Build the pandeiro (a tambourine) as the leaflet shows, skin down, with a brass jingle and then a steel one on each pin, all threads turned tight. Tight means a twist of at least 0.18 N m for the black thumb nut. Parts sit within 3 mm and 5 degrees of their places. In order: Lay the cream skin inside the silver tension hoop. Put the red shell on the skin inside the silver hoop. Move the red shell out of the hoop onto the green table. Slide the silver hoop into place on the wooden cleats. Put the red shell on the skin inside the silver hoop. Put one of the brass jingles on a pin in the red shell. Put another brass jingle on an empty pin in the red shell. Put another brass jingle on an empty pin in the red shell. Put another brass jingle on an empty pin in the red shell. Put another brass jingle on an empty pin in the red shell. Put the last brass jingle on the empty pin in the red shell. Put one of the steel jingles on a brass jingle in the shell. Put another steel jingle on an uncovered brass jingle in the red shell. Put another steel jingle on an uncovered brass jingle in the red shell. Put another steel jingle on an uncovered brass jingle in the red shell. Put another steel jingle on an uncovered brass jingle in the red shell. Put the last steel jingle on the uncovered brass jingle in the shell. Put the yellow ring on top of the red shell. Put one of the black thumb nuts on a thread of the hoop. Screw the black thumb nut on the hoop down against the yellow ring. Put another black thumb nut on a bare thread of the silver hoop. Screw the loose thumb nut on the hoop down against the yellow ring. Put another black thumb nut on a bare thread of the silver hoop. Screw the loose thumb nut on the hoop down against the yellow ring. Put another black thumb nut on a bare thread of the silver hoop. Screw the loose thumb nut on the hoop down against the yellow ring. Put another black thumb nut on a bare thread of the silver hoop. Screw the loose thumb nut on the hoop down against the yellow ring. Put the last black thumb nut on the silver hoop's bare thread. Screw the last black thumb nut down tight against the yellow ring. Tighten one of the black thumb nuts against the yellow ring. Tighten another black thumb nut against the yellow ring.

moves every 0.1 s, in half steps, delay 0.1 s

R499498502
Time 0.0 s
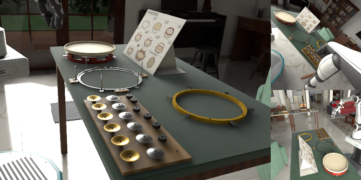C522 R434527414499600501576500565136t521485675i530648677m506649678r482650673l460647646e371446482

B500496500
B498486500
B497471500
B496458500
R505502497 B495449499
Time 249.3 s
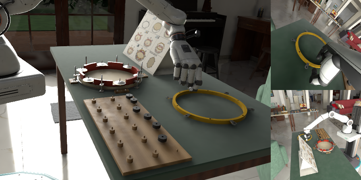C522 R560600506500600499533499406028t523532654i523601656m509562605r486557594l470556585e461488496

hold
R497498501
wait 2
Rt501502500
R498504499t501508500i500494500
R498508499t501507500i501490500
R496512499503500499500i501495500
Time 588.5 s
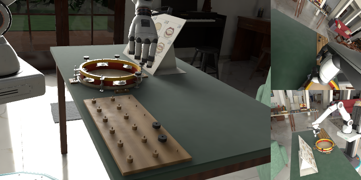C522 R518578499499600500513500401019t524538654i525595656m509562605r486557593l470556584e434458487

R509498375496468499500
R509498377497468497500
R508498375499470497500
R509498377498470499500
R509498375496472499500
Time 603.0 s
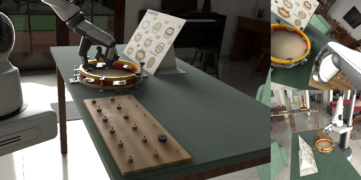C522 R469580493501600498593499537008t525545654i525585656m509564589r486561580l469559572e421443406

R422498591503444503500
R428500584503452503500
R434502576503462503500
R445512562503474503500
R457520550503482503500
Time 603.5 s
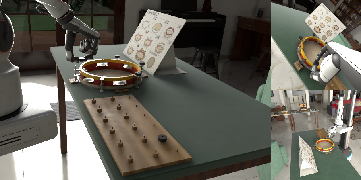C522 R450581516501600498568501574008t525545654i525585656m509564589r486561580l469559572e421445417

R474526530
R487526515502496501500
R497516503
R500504500
hold
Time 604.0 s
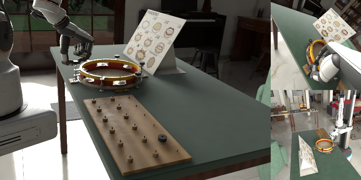C522 R445587522501600499563501578008t525545654i525585656m509564589r486561580l469559572e421446423

R501498498502500501500
hold
R501498498
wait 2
R501500498
R499502496
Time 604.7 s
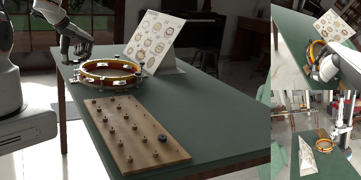C522 R445587522500600499563500578008t525545654i525585656m509564589r486561580l469559572e421446423

R500506494
R501508496
R501508498
R501506498
R501508496
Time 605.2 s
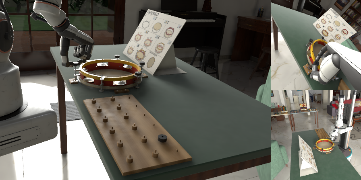C522 R445589522500600499563500578008t525545654i525585656m509564589r486561580l469559572e421447425

R501508498
R501508498
R501506498
R501506498
hold
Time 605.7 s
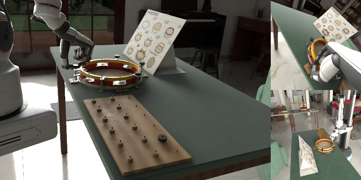C522 R445591522500600499563500578008t525545654i525585656m509564589r486561580l469559572e421448427

hold
R499500497500510500500
R499500497500524500500
R498500499500554500500
R499498497500582500500
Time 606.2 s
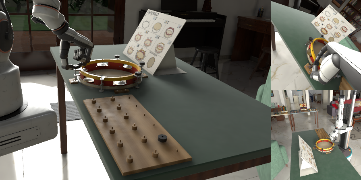C522 R445591522500600500573500568008t524545654i525585656m509564589r486561580l469559572e420449430

R497500497500596500500
R497500497498598499500
R497500497498596499500
R494500498497598501500
R494500498497600501500
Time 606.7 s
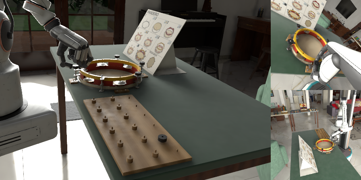C522 R444591521501600501599499485008t524545654i525585656m509564589r486561580l469559572e415458447

R496500499497600501500
R496500501497598501500
R496500501499598502500
R496500501499598502500
R497500501499598502500
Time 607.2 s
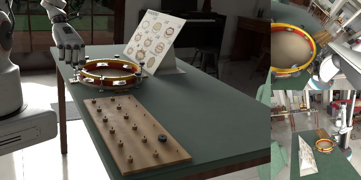C522 R444591521502600500545499411008t525546654i525586656m509564589r486561580l469559572e421472463

R497500503501598503500
R497500503501596503500
R499498502501596503500
R499498502501592503500
R499498502501556503500
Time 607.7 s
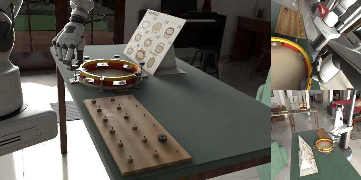C522 R443592522502600499456500410008t525546654i525586656m509564589r486561580l469559572e434477466

R499498502503518503500
hold
R498498499
hold
R501498498500500500500
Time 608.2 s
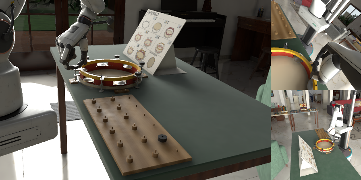C522 R443592522501600499441500419008t526546654i525586656m509564589r486561580l469559572e436477465

Rt499507497i502491496
hold
hold
R501498498500500500500
hold
hold
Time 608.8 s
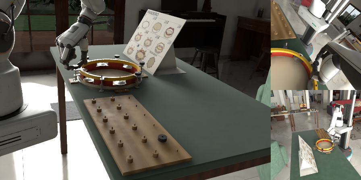C522 R443592522500600499440499420008t525545654i526585656m509564589r486561580l469559572e436477465

hold
R501498498500500500500
hold
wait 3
R498498499500492500500t500504498i501495498
R498500499502484501500t500501500i500499500l499500500
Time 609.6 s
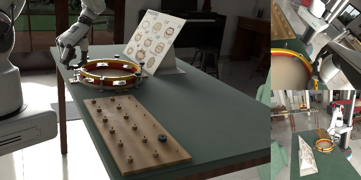C522 R443592522500600499441499419008t525545654i526585656m509564589r486561580l469559572e436477465

R498500499502474501500t500499500i500501500r501500500
R499498497500458500500t500498500i500501500
R499500497499430497500t500497500i500501500r499500500l501500500
R499500496501406498500t500497500i500502500r499500500
R500498494501394498500i500502499
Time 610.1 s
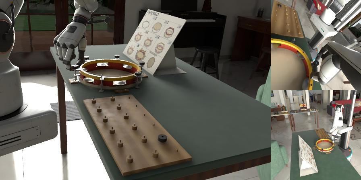C522 R443592522500600500482500402012t525543654i526589657m509564589r486561580l468559572e428476466

R502498494499394497500
R502498494499392497500i500502499m500499502r500499501l501499501
R501496496499392497500i499501500m500499508r500499502l501497504
R501496496499390496500t499500500i499501501m500499508r500497509l502496505
R501496496501394496500m500500509r500497507l501498507
